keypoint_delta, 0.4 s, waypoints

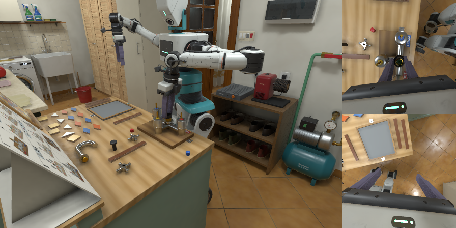R -338 222 1311, 0 100 0, -39 0 92, 128. L -26 388 837, -13 99 9, 55 0 83, 35. Base. Camera 481, -1 42 91, 100 2 0

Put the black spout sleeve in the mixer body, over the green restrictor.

L506503497489498496499498512 B500500500
